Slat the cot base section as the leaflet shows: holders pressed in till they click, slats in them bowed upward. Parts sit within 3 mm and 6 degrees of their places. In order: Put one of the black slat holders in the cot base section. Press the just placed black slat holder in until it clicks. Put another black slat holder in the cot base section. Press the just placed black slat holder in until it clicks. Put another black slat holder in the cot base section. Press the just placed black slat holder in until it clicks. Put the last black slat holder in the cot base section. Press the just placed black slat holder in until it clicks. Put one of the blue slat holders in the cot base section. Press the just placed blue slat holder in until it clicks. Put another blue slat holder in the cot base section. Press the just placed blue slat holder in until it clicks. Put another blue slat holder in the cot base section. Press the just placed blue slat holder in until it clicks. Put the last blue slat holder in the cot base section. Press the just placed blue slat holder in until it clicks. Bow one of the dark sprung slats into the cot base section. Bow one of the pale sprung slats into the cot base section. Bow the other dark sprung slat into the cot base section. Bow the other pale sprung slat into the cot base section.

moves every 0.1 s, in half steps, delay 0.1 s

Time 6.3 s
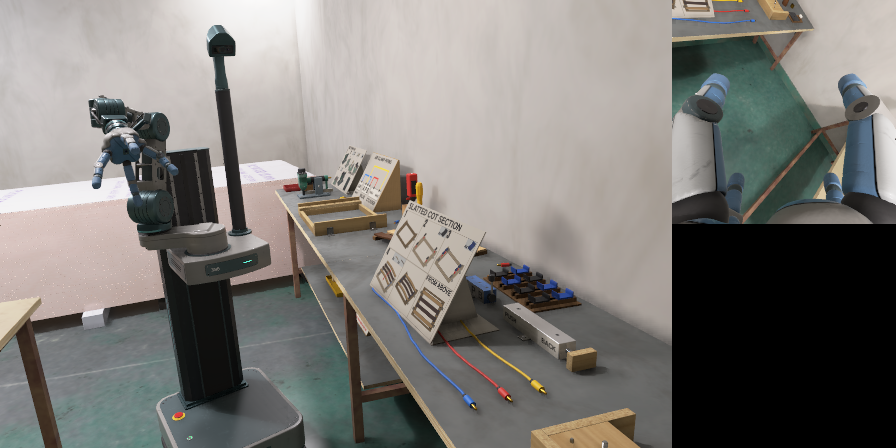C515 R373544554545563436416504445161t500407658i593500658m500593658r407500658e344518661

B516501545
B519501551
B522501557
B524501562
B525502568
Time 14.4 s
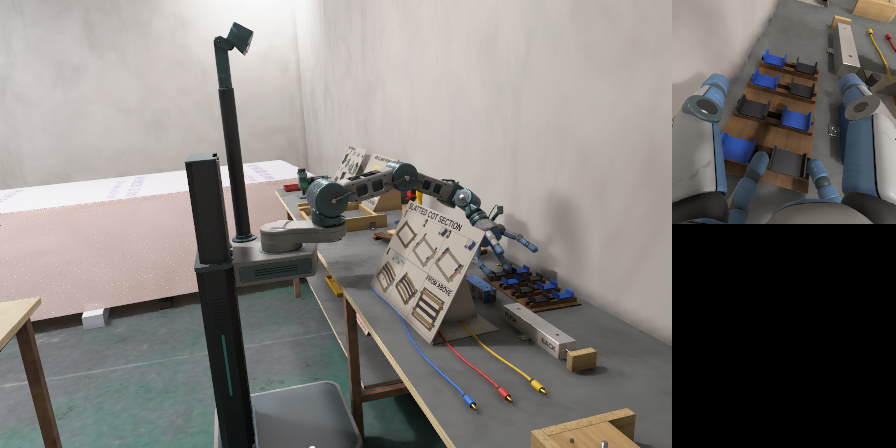C515 R623638609525560424411546507132t500407657i593500658m500558657r459500657e549573656

hold
Rm500489500
Rr510500501
Rm500488500
Rm500487499
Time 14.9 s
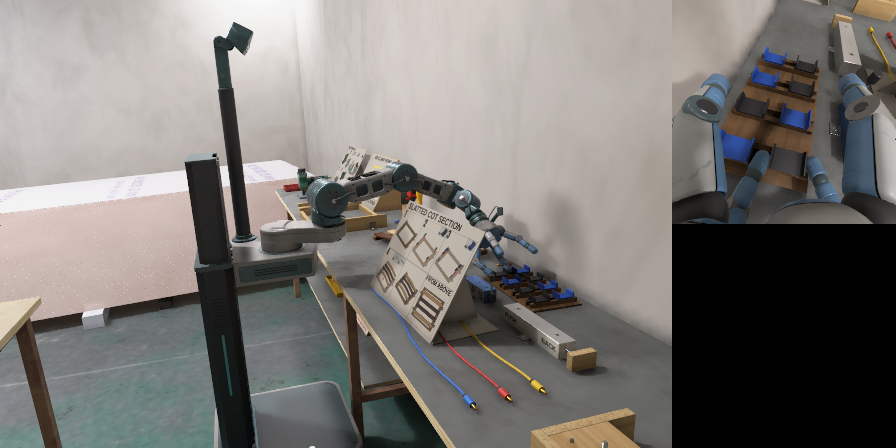C515 R623639609525560424411546507126t500407657i593500658m500551658r463500658e549573656

Rm500485498
Rm500483497
Rm500482496
Rm500482496
Rm500482496
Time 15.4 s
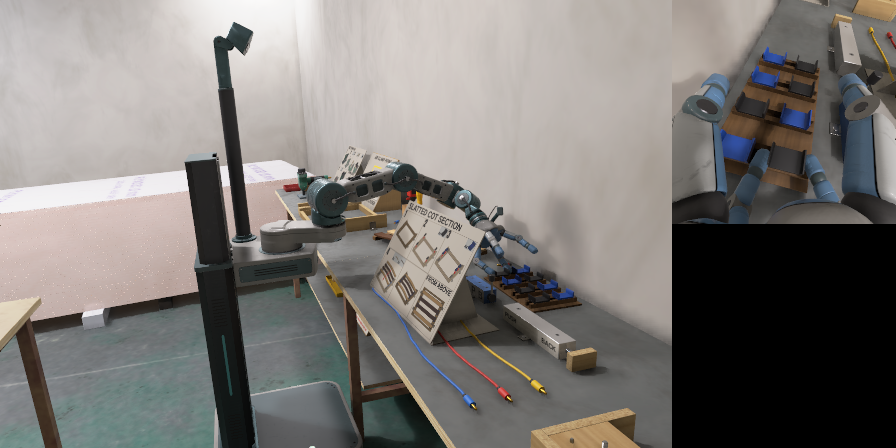C515 R623639610525560424411546507122t500407657i593500658m500548658r462500660e549573656

hold
hold
R500474498
R500446498
R500420500
R498412500500498500500
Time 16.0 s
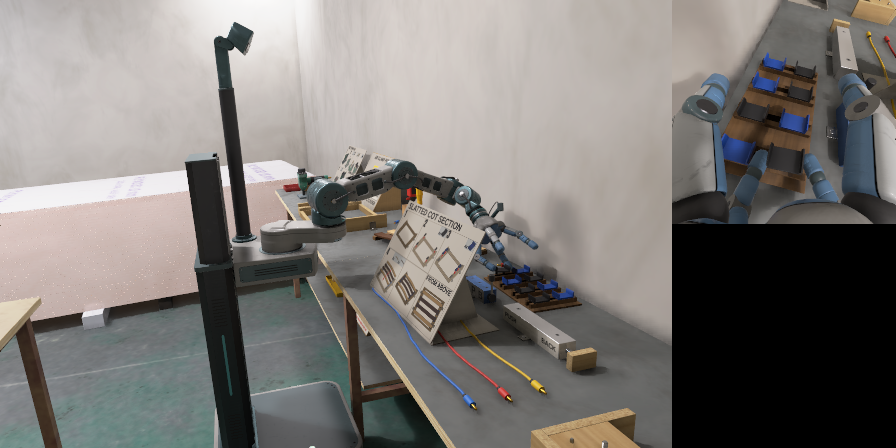C515 R623634609525560424411546507120t500407657i593500658m500545658r459500661e548570656

R496406498500492500500
R493406493498486500500
R489406487500478500500
R487408487500470502500
R484408482500464500500
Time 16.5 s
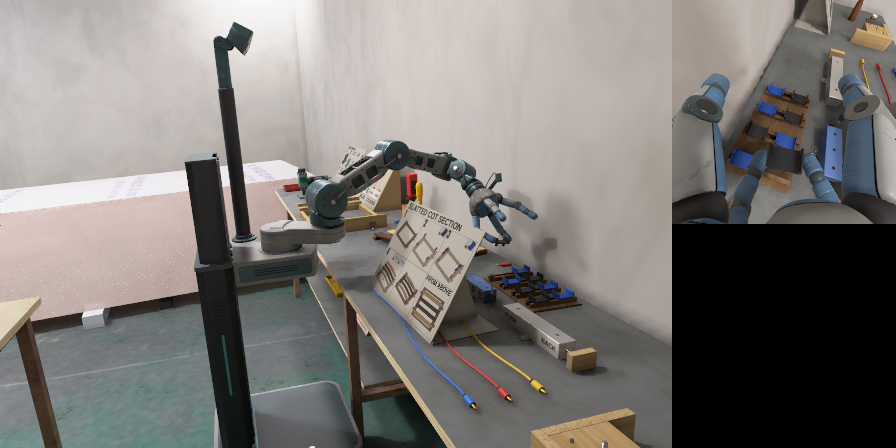C515 R622610609533560427411546498119t500407657i593500658m500545657r459500661e541551651

R481414484500460500500
R479424484502460500500
R481434484502460500500
R482444482502460500500
R482452482500462500500
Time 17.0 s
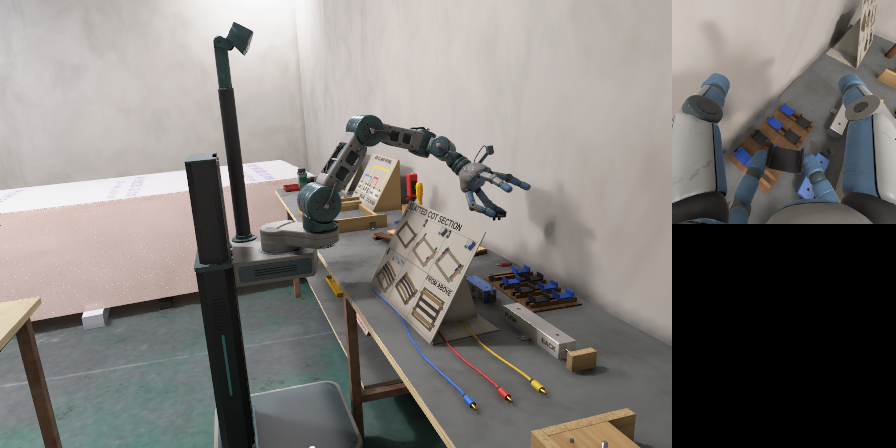C515 R618588605556560443418546467119t500407657i593500658m500545657r458500661e518530633

R482460482500462500500
R483470484502460502500
R485480487502464502500
R487490487502472500500
R491496493502480500500
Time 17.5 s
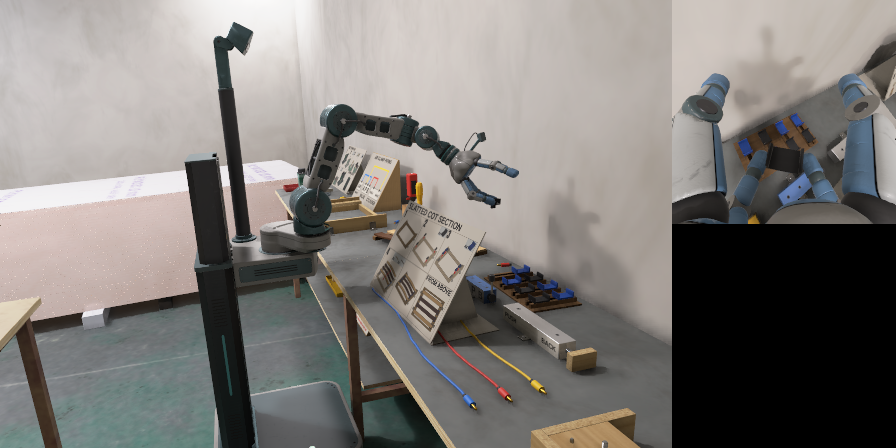C515 R613579601572560465433545441119t500407657i593500658m500545657r458500661e500521617

R492496495502486500500
R496498498502492500500
hold
hold
hold
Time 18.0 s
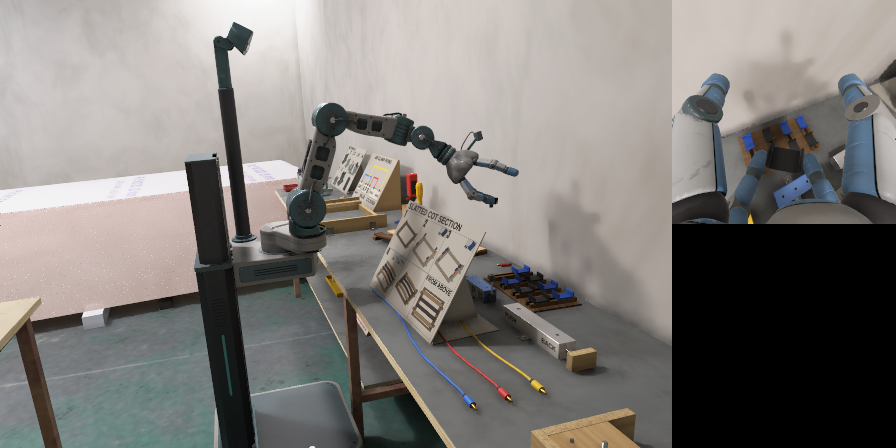C515 R612578600575560474440546434119t500407657i593500658m500545657r458500661e494520612

hold
R500500500 B499500502
B497500509
B493500519
B490500529
R500498504 B486500538
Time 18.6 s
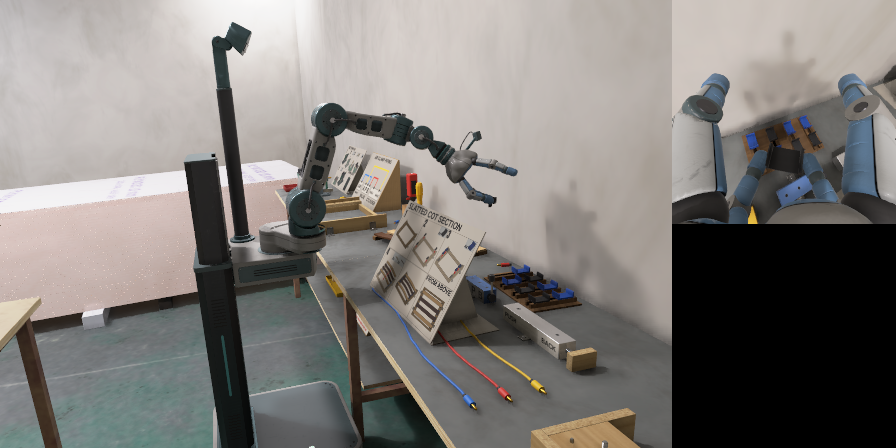C515 R611578604576561476442546433119t500407657i593500658m500545657r458500661e494520613

B483499547
B480499556
B478499562
B475498567
R499500502 B473498573
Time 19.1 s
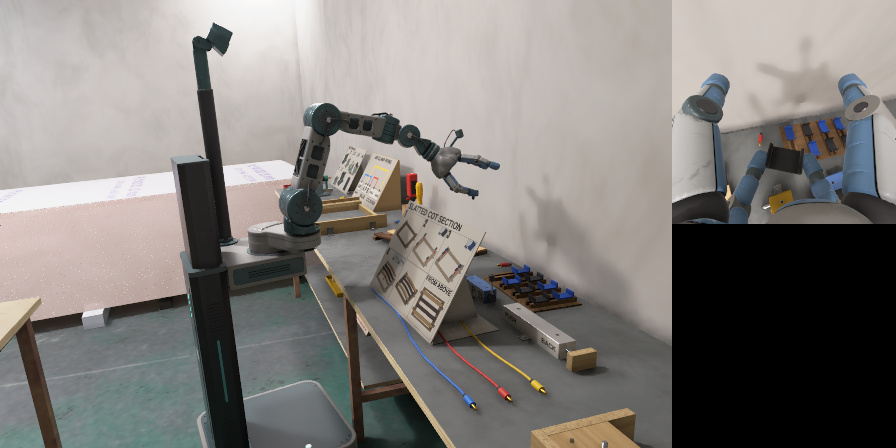C515 R605578635579560490455546423119t500407657i593500658m500545657r458500661e488520622

B472498576
B471498578
B470498580
B470497581
B471497581
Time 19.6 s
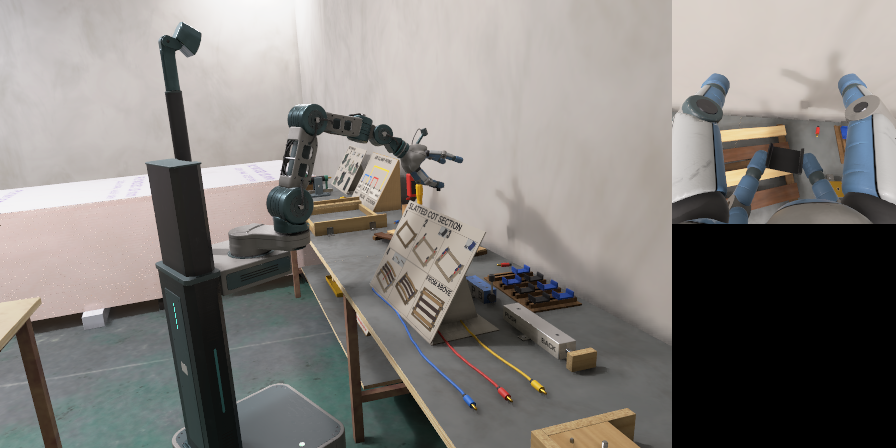C515 R584578680579560513479546414119t500407657i593500658m500545657r458500661e475520633

R500500500500498500500 B471498577
B472498572
B474498569
B476498565
B479498557
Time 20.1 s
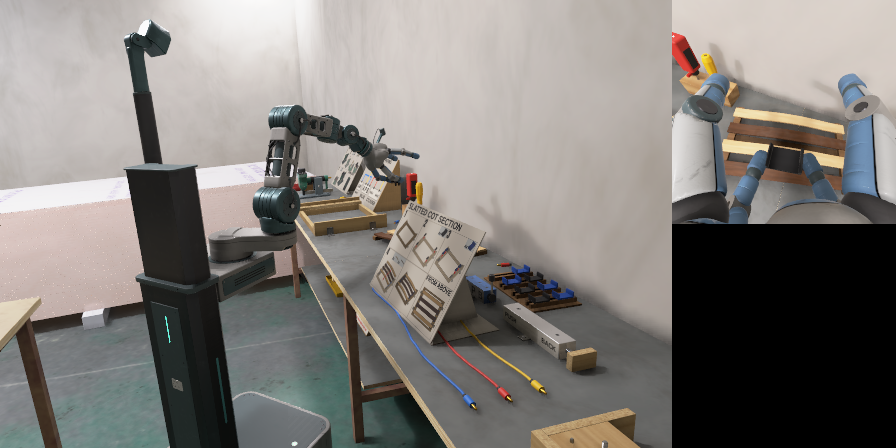C515 R550578716571560536506546411119t500407657i593500658m500545657r458500661e460520640

B482498549
R502500499 B484499540
B487499532
R502500496 B491499524
B495499515
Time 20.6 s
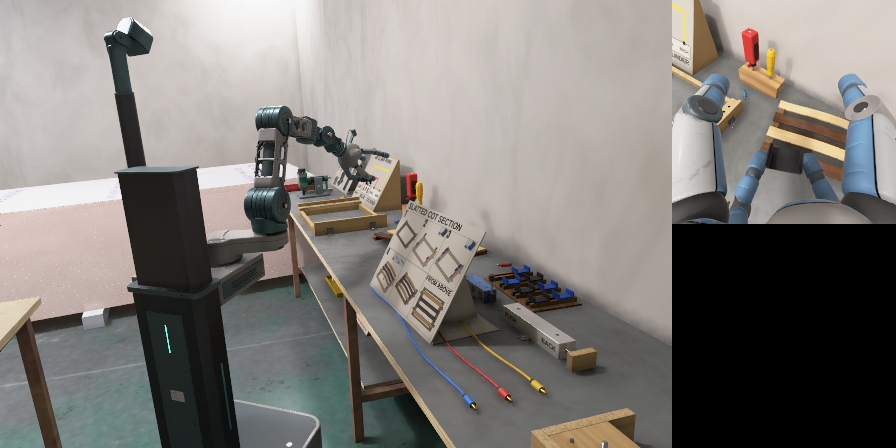C515 R525578732564560548521546414119t500407657i593500658m500545657r458500661e450520642

R503502501 B499499507
R502500499 B506499508
B517500518
B528500533
B538501545
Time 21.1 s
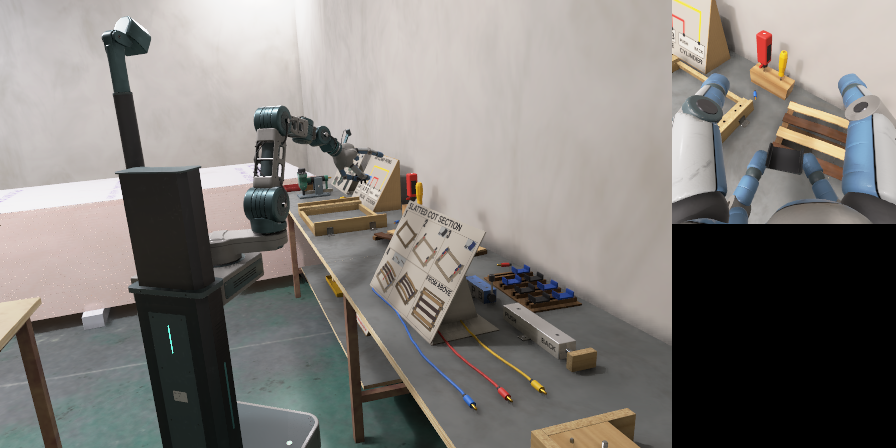C515 R521578739561560551525546415119t500407657i593500658m500545657r458500661e449520646

R498500505 B547502555
B554503562
R498502505 B560504567
B564504571
B566505572
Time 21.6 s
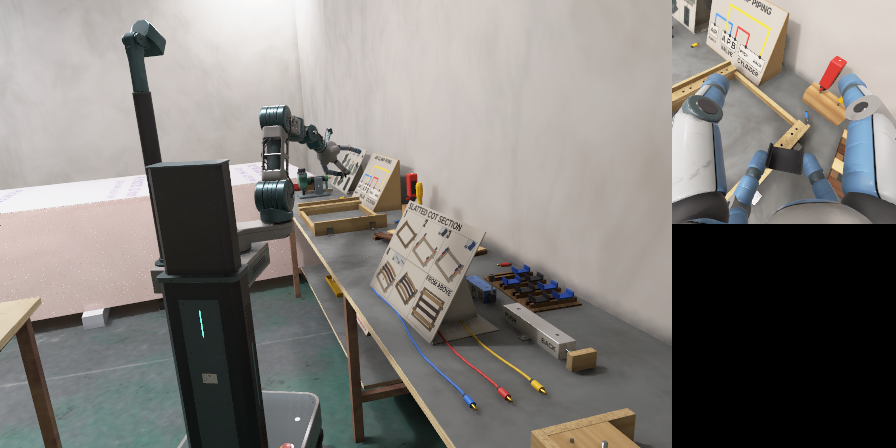C515 R498578788550560562541546421119t500407657i593500658m500545657r458500661e446520682

R498500500 B566505572
B564505568
B559504563
B554504556
B546503548
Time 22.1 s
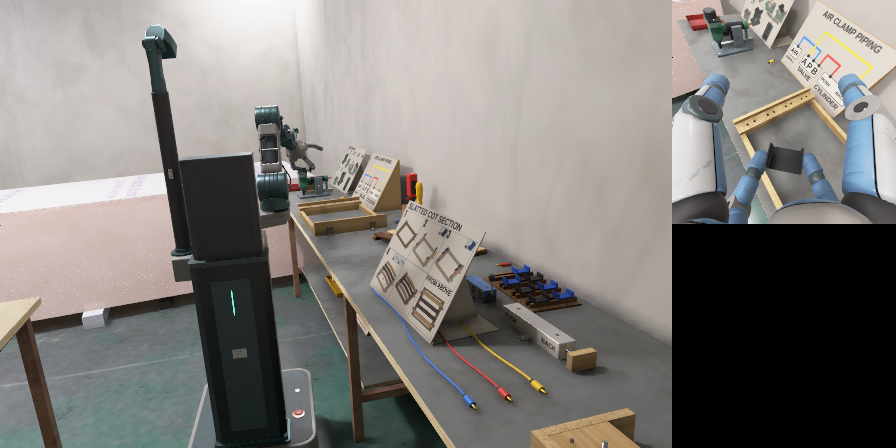C515 R454578843533561573560546435119t500407657i593500658m500545657r458500661e432520727

R502498498 B537503537
B527502526
B517501513
R504500497
hold
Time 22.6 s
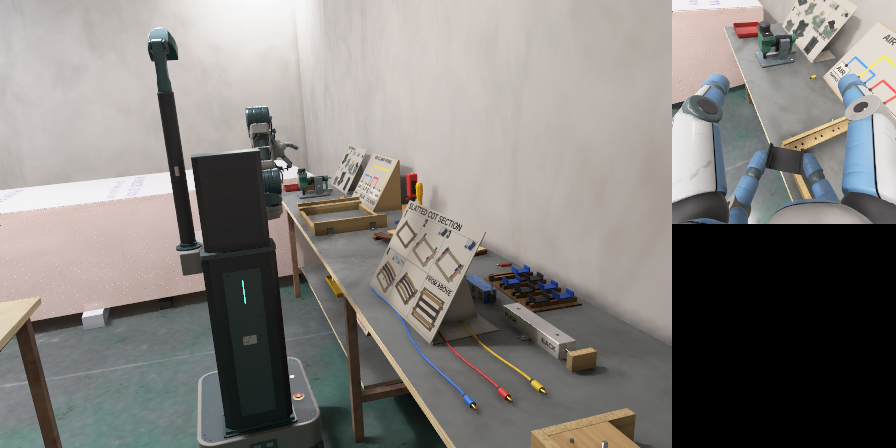C515 R427578866523561576568546443119t500407657i593500658m500545657r458500661e420520748

hold
hold
hold
hold
R511520509500490500500 B500500500
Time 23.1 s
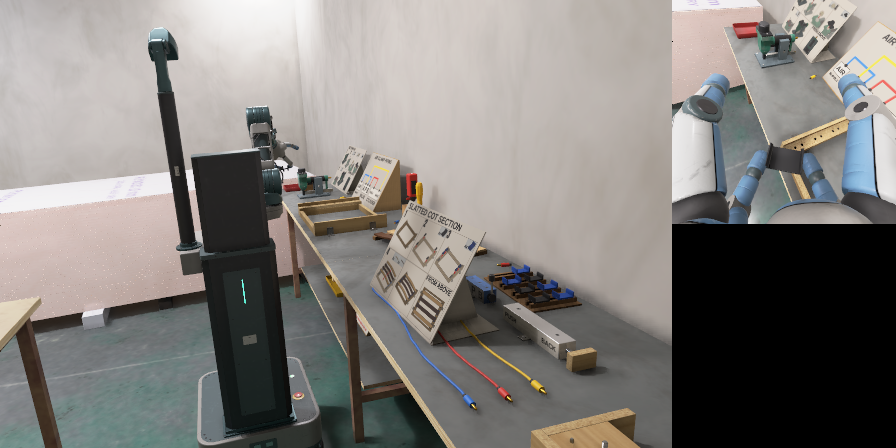C515 R428578866523560576568546443119t500407657i593500658m500545657r458500661e420520748

R524544521500478500500
R539564529500470500500
R540570533500466500500
R540572535500464500500
R542574536502464502500
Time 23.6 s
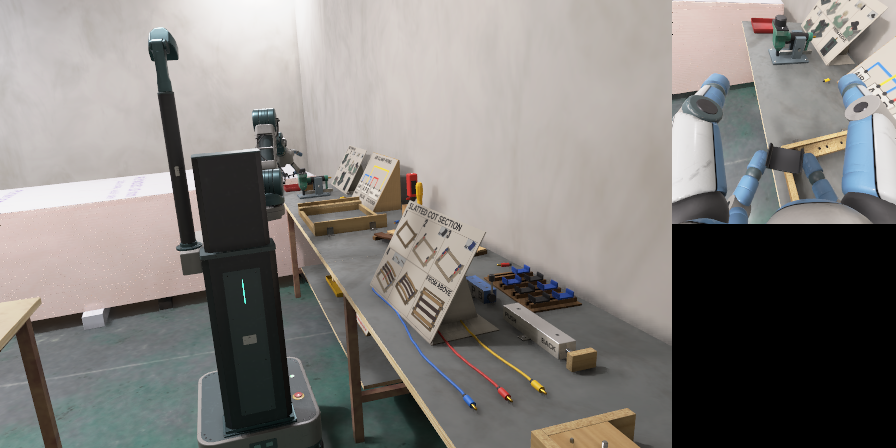C515 R433590872509561579578545457119t500407657i593500658m500544657r458500661e427524753

R544576536502462502500
R544576536502462502500
R544578536502462502500
R542578532502466500500
R531570522500474500500
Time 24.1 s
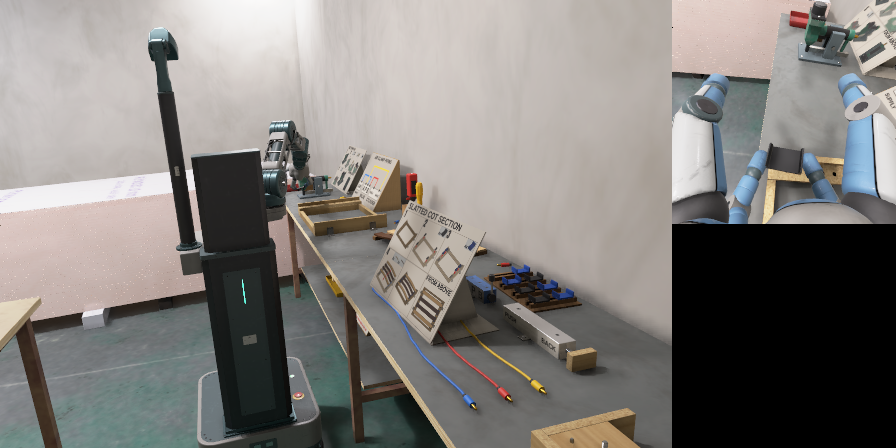C515 R443609881482561578588546484119t500407657i593500658m500544657r458500661e443539768

R517560512500484500500
R507544505
R504530501502498500500
R500514500
R500506500
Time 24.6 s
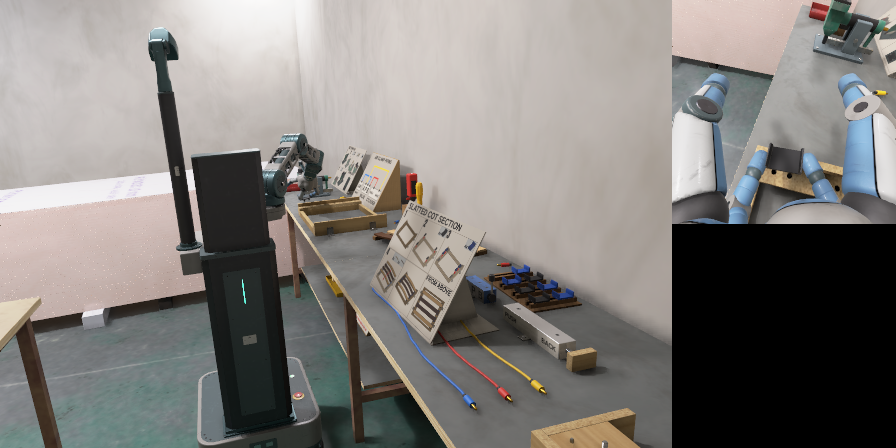C515 R447623885472560575589546496119t500407657i593500658m500544657r458500661e451551775

hold
hold
hold
R505510489500510502500e499496490
R513520477499520504500e497490479
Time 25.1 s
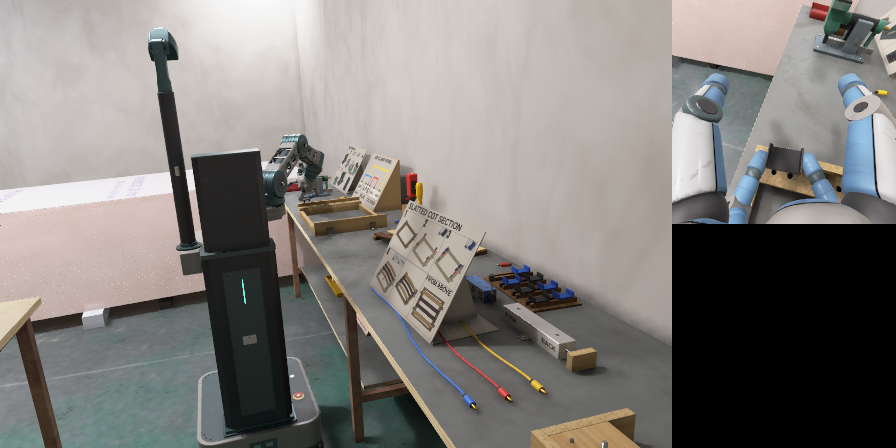C515 R448624885473560575589546496119t500407657i593500658m500544657r458500661e451552776

R513522479e498492486
R505520493
R500518502500502500500
R500514500
R500514498500500500500
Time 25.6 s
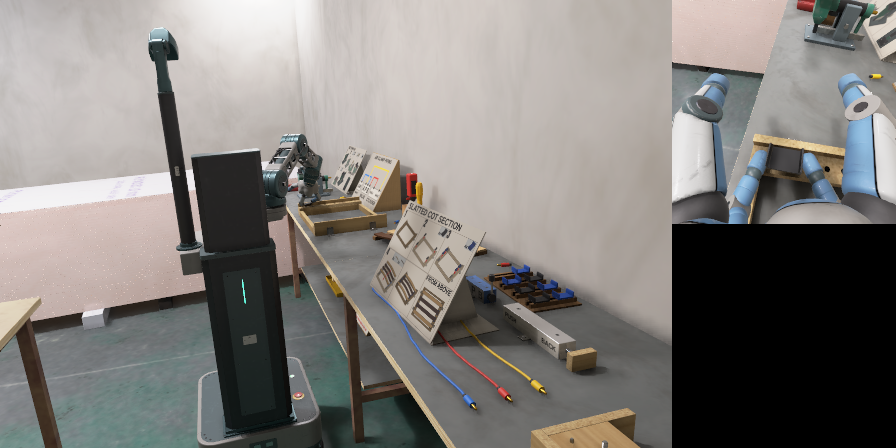C515 R449629882478560577587548488119t500407657i593500658m500544657r458500661e451551774

R500514500
R502510502
hold
hold
Rt500508500m500516500r496500497
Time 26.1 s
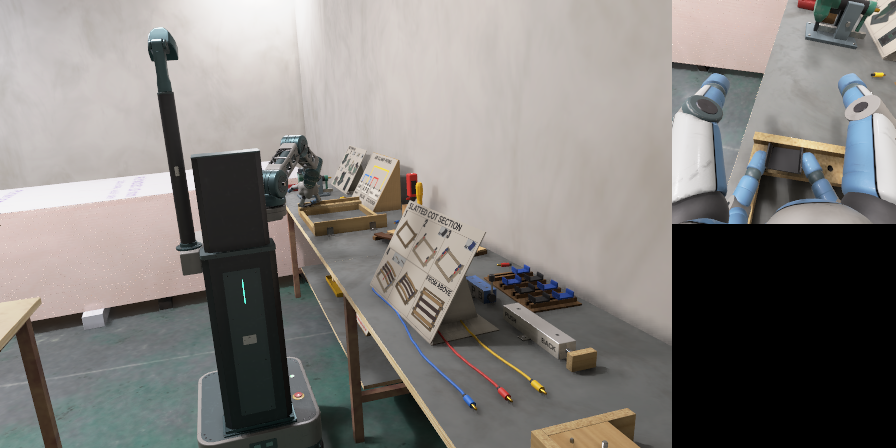C515 R449631882478560577587548488118t500407657i593500658m500543657r457500661e451553775

Rt500512502m500517501r493500498
R500502500t500513502m500519501r493500497
Rt500515501m500514499r495500497
Rt500514500m500502499r500500497
Rt500513499m500497499r506500498
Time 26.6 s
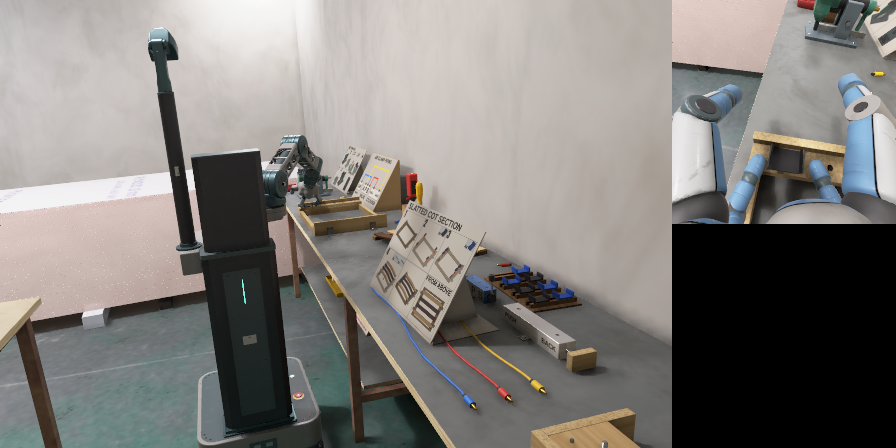C515 R449631882478560577587547488117t500426660i593500658m500562658r452500657e451553775

Rt500510498m500493498r507500500
Rm500491499r505500502
Rm500497500r502500502
Rm500501501r501500502
Rm500503501r501500502
Rr502500501
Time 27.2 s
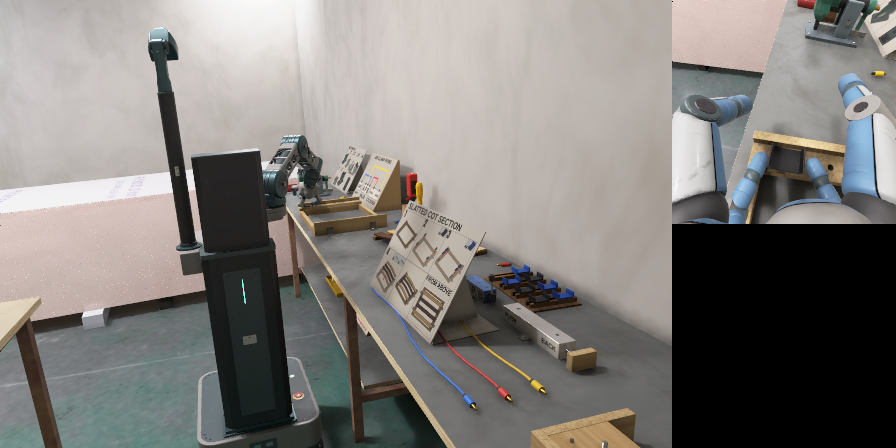C515 R449631882478560577587547488099t500438657i593500658m500556657r459500658e451553775

Rm500502500
R500486500r502500499
R500460500m500501500r501500498
R480452497498504502500r500500497
R446470495491512505500r499500498
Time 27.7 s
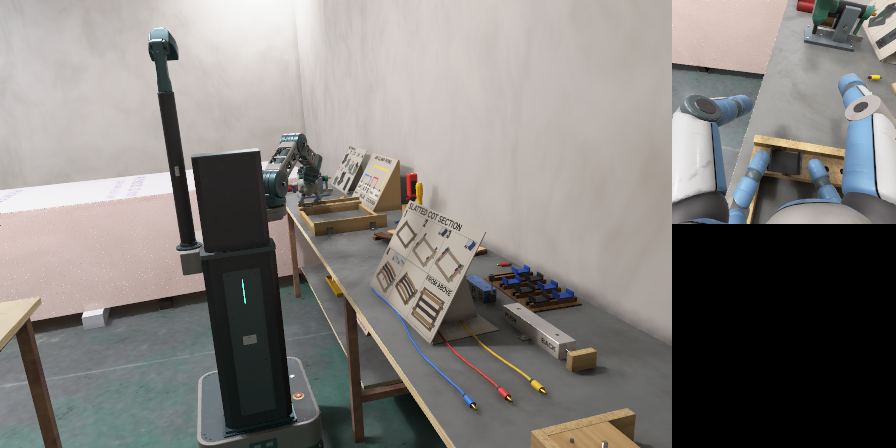C515 R449626882478560577587548488101t500438657i593500658m500558657r461500657e451551773

R434498496489512507500r499500500
R462520497r499500501
R494530497
R502530498
R496528501500500500500
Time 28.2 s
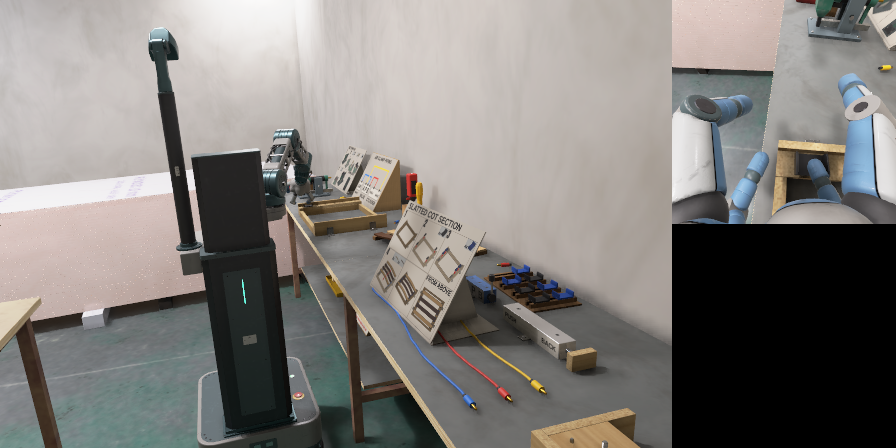C515 R440628880481563575584550480101t500438657i593500658m500558657r459500657e444546774

R498530500
R500528498m500502501
R496524499m500506502
Rm500509502
R492518501m500512502
